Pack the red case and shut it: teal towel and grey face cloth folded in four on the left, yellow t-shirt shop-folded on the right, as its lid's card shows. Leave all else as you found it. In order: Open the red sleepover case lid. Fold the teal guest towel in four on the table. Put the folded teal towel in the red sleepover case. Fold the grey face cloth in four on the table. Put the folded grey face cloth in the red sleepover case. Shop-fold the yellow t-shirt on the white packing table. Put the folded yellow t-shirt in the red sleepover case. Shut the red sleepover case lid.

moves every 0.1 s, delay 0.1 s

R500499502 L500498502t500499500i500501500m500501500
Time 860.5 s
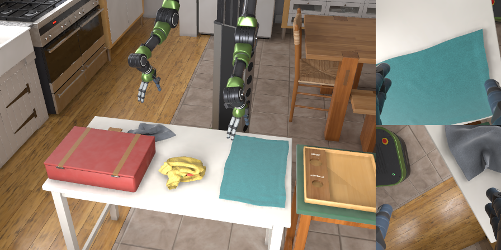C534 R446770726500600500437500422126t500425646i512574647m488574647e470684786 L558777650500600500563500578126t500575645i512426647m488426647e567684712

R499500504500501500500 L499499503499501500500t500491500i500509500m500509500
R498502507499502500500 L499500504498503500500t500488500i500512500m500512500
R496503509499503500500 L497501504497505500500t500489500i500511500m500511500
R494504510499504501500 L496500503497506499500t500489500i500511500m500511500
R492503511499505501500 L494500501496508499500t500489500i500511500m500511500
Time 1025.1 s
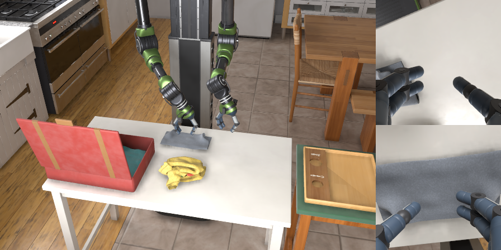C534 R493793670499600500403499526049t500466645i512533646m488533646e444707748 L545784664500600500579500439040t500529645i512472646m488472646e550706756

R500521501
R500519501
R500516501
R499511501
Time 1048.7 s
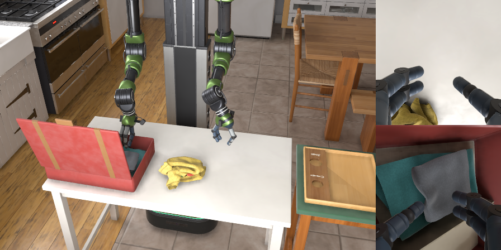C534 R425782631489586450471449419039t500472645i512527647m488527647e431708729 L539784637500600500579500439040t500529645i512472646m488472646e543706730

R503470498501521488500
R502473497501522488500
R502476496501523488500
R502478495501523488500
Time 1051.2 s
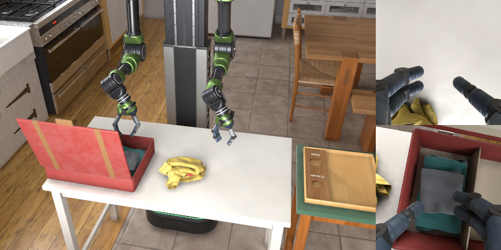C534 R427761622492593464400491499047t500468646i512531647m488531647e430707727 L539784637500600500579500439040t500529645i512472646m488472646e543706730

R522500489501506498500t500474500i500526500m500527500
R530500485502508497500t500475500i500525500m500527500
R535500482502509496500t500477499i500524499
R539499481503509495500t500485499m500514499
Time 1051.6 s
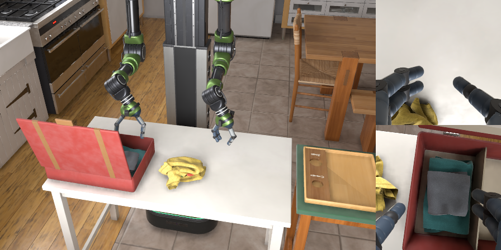C534 R434762619491594466400493505110t500436646i512562648m488564648e430707724 L539784637500600500579500439040t500529645i512472646m488472646e543706730

R541499480503509495500m500508499
R542499481503508496500
R542499481503508496500
R543499481504507497500
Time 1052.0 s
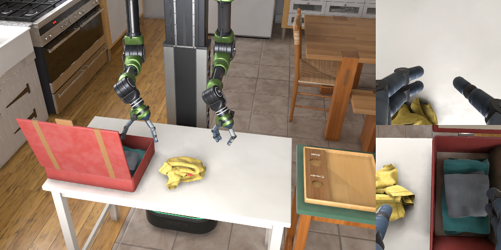C534 R444762613493595469401497514126t500425645i512574647m488574646e431706719 L539784637500600500579500439040t500529645i512472646m488472646e543706730

R543499481504506497500
R543500482504505497500
R542501482504504497500
R542502482505504497500
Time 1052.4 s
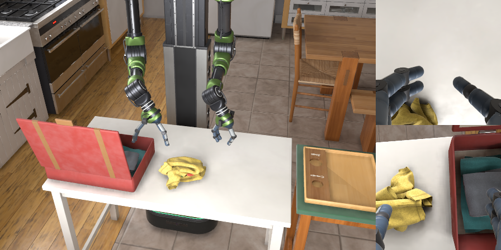C534 R457762607493596474402499520126t500425645i512574647m488574646e434705711 L539784637500600500579500439040t500529645i512472646m488472646e543705730

R542503483505503497500
R543504483505503498500
R542505484505502498500
R539505486505502498500
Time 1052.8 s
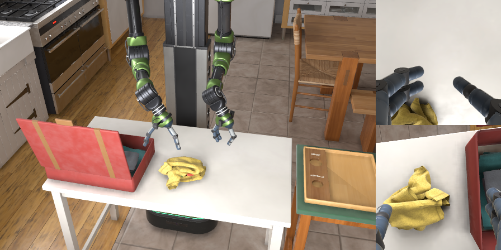C534 R470763602495598480403500524126t500425645i512574647m488574646e438701702 L539784637500600500579500439040t500529645i512472646m488472646e543705730

R534505488505501498500
R527504491
R520503493502500499500
R513501496501500499500
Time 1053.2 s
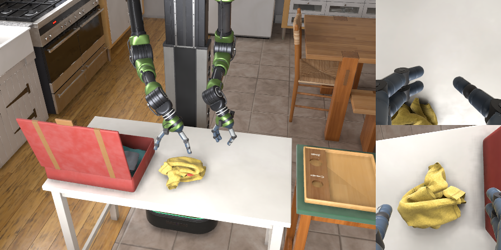C534 R481765597496599485403500526126t500425645i512574647m488574646e443697693 L539784637500600500579500439040t500529645i512472646m488472646e543705730

hold
hold
hold
hold
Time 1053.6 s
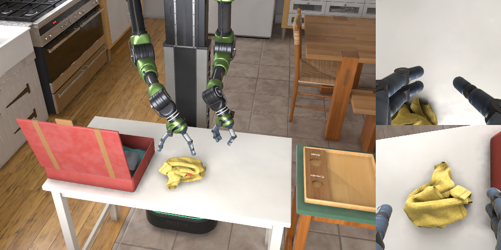C534 R485765596497599486403500526126t500425645i512574647m488574646e445695690 L539784637500600500579500439040t500529645i512472646m488472646e543705730

hold
B501506500
B503517500
B506531500
B508542500
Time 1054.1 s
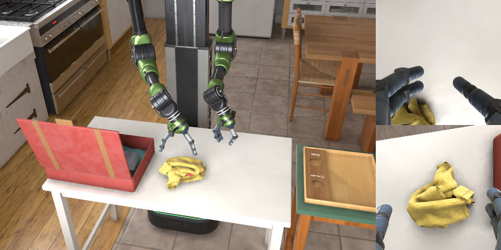C534 R487765595498599486403501526126t500425645i512574647m488574646e447695689 L542783636501600499579499439040t500529645i512472646m488472646e546705729

B510551500
B511557500
B511560500
B511559499
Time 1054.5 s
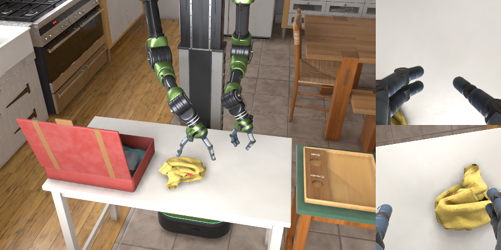C534 R509765585497599486403500526126t500425645i512574647m488574646e466695681 L563784627500600500579500439040t500529645i512472646m488472646e564706721

B511555499
B510549500
R497499502 B508541500
B506530500
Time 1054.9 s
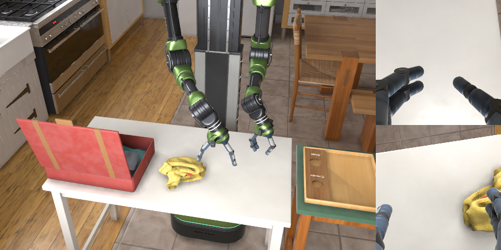C534 R529765576497599486403500526126t500425645i512574647m488574646e487695672 L584784618500600500579500439040t500529645i512472646m488472646e585705711

B503517500
hold
hold
hold
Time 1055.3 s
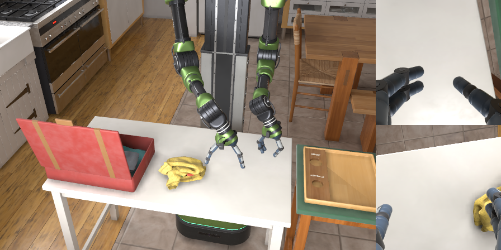C534 R534765574497599486403500526126t500425645i512574647m488574646e494696669 L589784615500600500579500438040t500529645i512472646m488472646e593705708

hold
hold
hold
hold
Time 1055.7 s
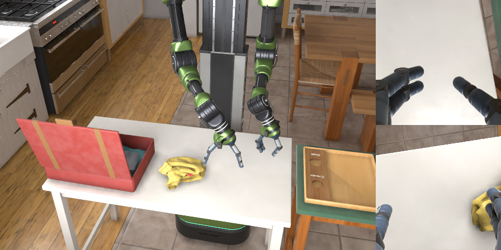C534 R534765574497599486403501526126t500425645i512574647m488574646e494695668 L588784615500600500579500439040t500529645i512472646m488472646e593705708

hold
hold
hold
hold
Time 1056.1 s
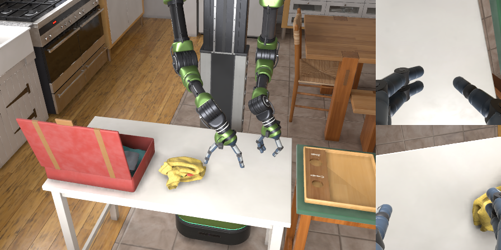C534 R534765574497599486403501526126t500425645i512574647m488574646e494695668 L589784615500600500579500439040t500529645i512472646m488472646e593705708

hold
hold
R494500502t500508500i500492500m500492500 L499496500499500500500
R485500504501500500500t500513500i500488500m500488500 L498492500498501500500
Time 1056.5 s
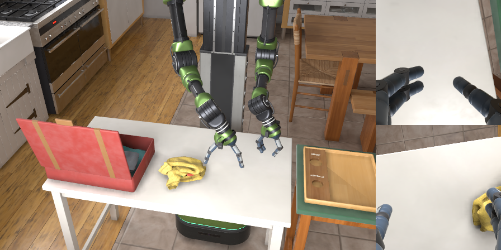C534 R534765574497599486403501526126t500425645i512574647m488574647e494695668 L589784615500600500579500439040t500529645i512472646m488472646e593705708

R472502506502500499500t500512500i500489500m500488500 L496485500496501501500
R461502507503500499500t500511500i500489500m500489500 L494480499495502501500
R453504509503500499500t500512500i500489500m500489500 L493475498494502501500
R448504509504500499500t500512500i500489500m500489500 L493473497493503501500
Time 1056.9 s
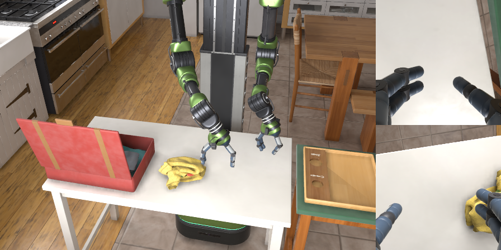C534 R526766575498599488403501526100t500441646i512558647m488558647e492697670 L588780615499600496578498438040t500529645i512472646m488472646e594705710

R445504510504500499500t500511500i500489500m500489500 L493472497493503501500
R444504510504500500500t500503500i500498500m500498500 L493471497493503501500
R444504509504500500500t500514499i500490500m500489500 L493471497493502502500
R445504510504500500500t500501500i500500499m500499500 L493471497492502502500
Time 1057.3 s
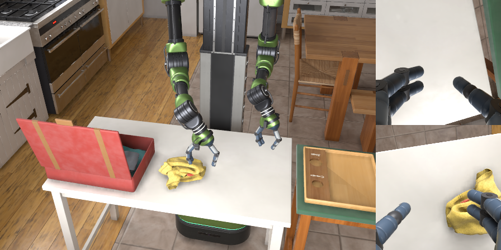C534 R510767578498600492403501526079t500452646i512548647m488548647e486698672 L586771613498599489576494435040t500529645i512472646m488472646e595704713

R445505510504500499500t500514498i500489499m500489499 L493471497492502502500
R445505510504500499500t500497500i500499500m500500499 L493471497492503501500
R446504509504500499500m500501500 L493472497493503501500
R449504509504500500500i500503500 L493474497493503501500
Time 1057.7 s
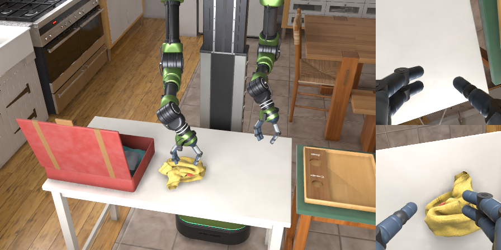C534 R493769581500600496403501526065t500460645i512542647m488541646e480699673 L584763612496598481575491434040t500529645i512472646m488472646e597703717

R457503507503500500500 L494478497494502501500
R467502506 L496483498
R479501505502500500500 L497489499
R489500503
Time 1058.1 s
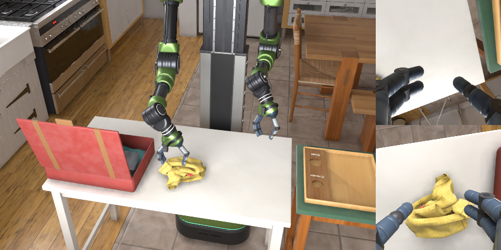C534 R480770583500600499403500526071t500455645i512544646m488544647e476698672 L582756611495597476573487433040t500529645i512472646m488472646e598702718

hold
hold
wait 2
R500504501e500505500 L500504501e500505501
R500512501e500513500 L500512501e500513501
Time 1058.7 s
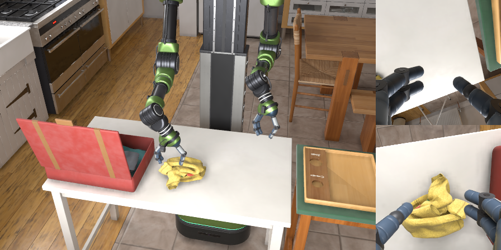C534 R479770583500600500403500526072t500455645i512544646m488544647e475698672 L581755611494597475573487433040t500529645i512472646m488472646e599702718

R500523501e500521500 L501523501e500521501
R500531501e500526499 L501531501e500527501
R500534501e500528498 L500535501e500529500
R500532501e500529499 L500532501e500529500
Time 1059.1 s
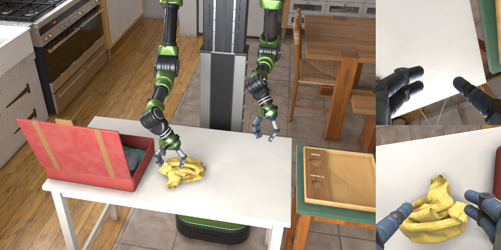C534 R479776583500600500403500526072t500455645i512544646m488544647e475703672 L582761611494597475573487433040t500529645i512472646m488472646e598707718

R500530501e500529500 L500530501e500529500
R500524501e500530501 L500524501e500529500
R500516501e500525501 L500517501e500524500
hold
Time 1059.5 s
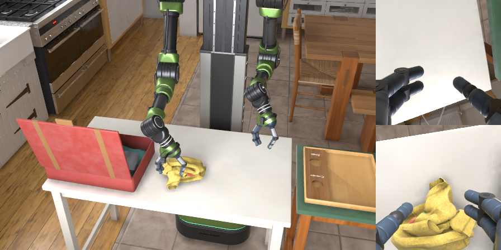C534 R479786583500600500403500526072t500455645i512544646m488544647e474712671 L582771611494597475573487433040t500529645i512472646m488472646e598716718

hold
L500500501
hold
hold
R500504500
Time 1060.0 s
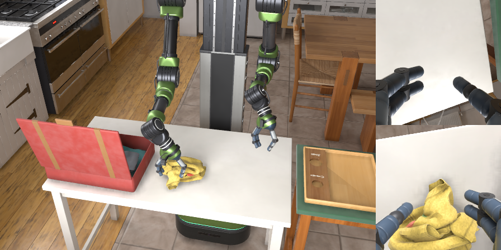C534 R479788583500600500403500526072t500455645i512544646m488544647e475716672 L582773611494597475573487433040t500529645i512472646m488472646e598720718

R500508500
R500514500
R500519501
R500522500499501500500
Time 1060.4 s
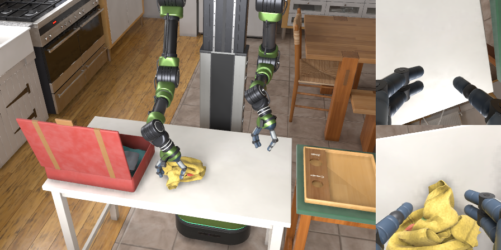C534 R479791583500600500403500526072t500455645i512544646m488544647e474715671 L582773611494597475573487433040t500529645i512472646m488472646e598720718

R500524501
R500524500
R500523500
R500520500
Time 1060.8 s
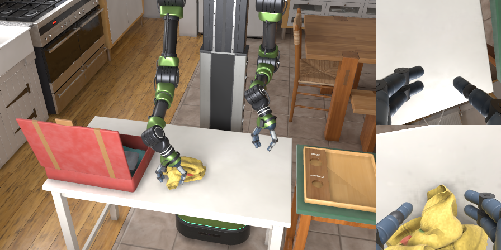C534 R478798583500600500404500527072t500455645i512544646m488544647e474714669 L582773611494597475573487433040t500529645i512472646m488472646e598720718

R500516500
R500511501
hold
hold
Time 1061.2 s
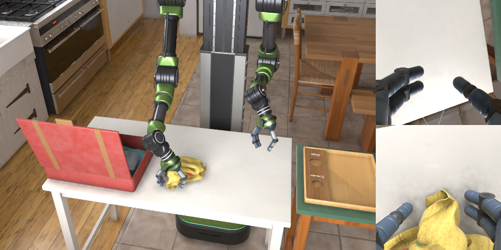C534 R479803583500600500404500527072t500455645i512544646m488544647e474713666 L582773611494597475573487433040t500529645i512472646m488472646e598720718

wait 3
R500500501
R500501501
R500502501
R500502501
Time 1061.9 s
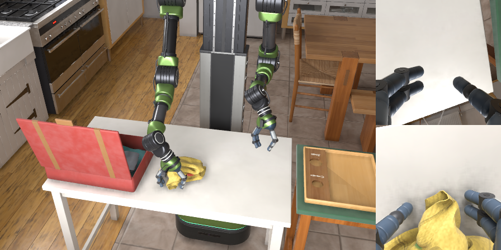C534 R478803583500600499404500527072t500455645i512544646m488544647e474712666 L582773611494597475573487433040t500529645i512472646m488472646e598720718

R500502501
R500502501
R500502501
R500502501
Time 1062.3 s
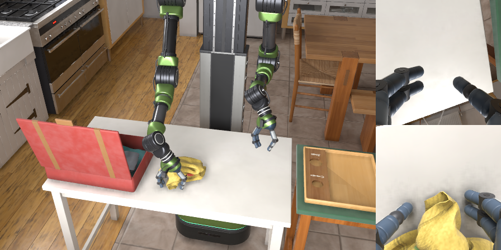C534 R478804583500600499404500527072t500455645i512544646m488544647e474712665 L582773611494597475573487433040t500529645i512472646m488472646e598720718

hold
hold
hold
Rt500504500i500496500m500496500
Rt500505500i500495500m500495500
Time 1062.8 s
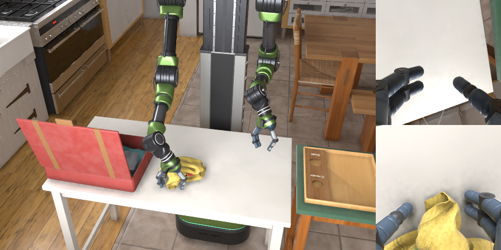C534 R478804582500600500404500527072t500455645i512544646m488544646e473712665 L582773611494597475573487433040t500529645i512472646m488472646e598720718

Rt500505500i500495500
Rt500505500i500495500m500495500
Rt500505500i500495500m500495500
Rt500505500i500495500m500495500
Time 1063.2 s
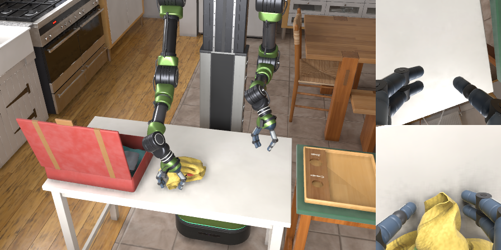C534 R478804582500600499404500527061t500462645i512538646m488540646e473712665 L582773611494597475573487433040t500529645i512472646m488472646e598720718

Rt500505500i500495500m500495500
R500502502t500505500i500495500m500495500
Rt500505500i500495500m500495500
R500501502t500505500i500495500m500495500
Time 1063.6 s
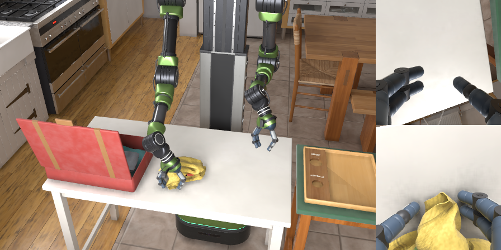C534 R478804582500600499404500527053t500466645i512534646m488537646e473712665 L582773611494597475573487433040t500529645i512472646m488472646e598720718

Rt500505500i500495500m500495500
Rt500505500i500495500m500495500
Rt500505500i500495500m500495500
R500502502t500505500i500495500m500495500
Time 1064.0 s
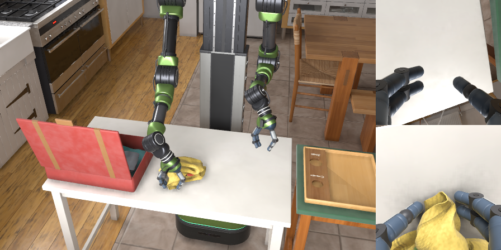C534 R478804582500600499404500527042t500471645i512529646m488532646e473712665 L582773611494597475573487433040t500529645i512472646m488472646e598720718

Rt500505500i500495500m500495500
Rt500505500i500495500m500495500
R500501502t500505500i500495500m500495500
Rt500505500i500495500m500495500
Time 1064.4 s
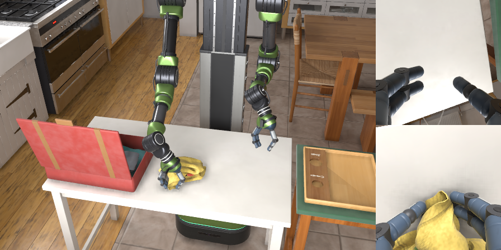C534 R479804582500600499404500527034t500475646i512523646m488528646e473712665 L582773611494597475573487433040t500529645i512472646m488472646e598720718

Rt500505500i500495500m500496500
Rt500505500i500495500m500496500
Rt500505500i500495500m500496500
R500502503t500505500i500495500m500496500
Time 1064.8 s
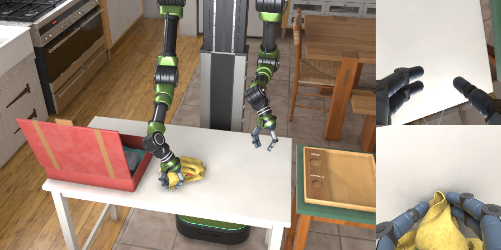C534 R479804582500600499404501527024t500479646i512518646m488523646e473712665 L582773611494597475573487433040t500529645i512472646m488472646e598720718

Rt500506500i500495500m500496500
Rt500506500i500495500m500496500
Rt500506500i500495500m500496500
R499502502t500506500i500495500m500496500
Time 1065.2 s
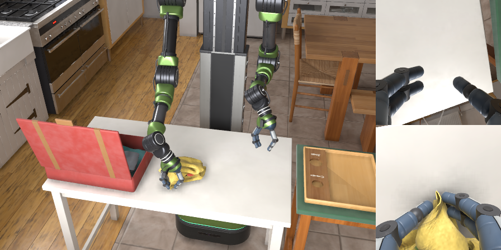C534 R479804582500600499404501527012t500485646i512511647m488518646e473712665 L582773611494597475573487433040t500529645i512472646m488472646e598720718

Rt500506500i500495500m500495500
R499501502t500506500i500495500m500495500
Rt500506500i500494500m500495500
Rt500507499i500494499m500495500
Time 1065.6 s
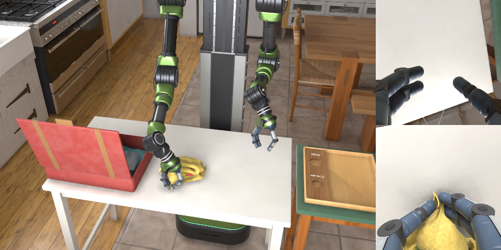C534 R479804582500600499404501527004t500489646i512508647m488514647e473712665 L582773611494597475573487433040t500529645i512472646m488472646e598720718

Rt500508499i500493499m500494500
Rt500503499i500493499m500494500
Ri500496498m500493499
Rt500503498m500492499
Rm500492498
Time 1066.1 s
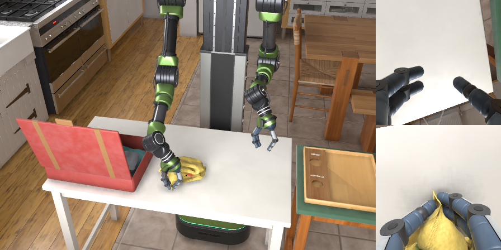C534 R479804582500600499404500527002t500490647i512506649m488511648e473712665 L582773611494597475573487433040t500529645i512472646m488472646e598720718

Rm500491498
R500501502t500505498m500496498
Rt500516492i500487494m500488494
Rt500526485i500479489m500480489
R500501502t500533479i500473485m500474485
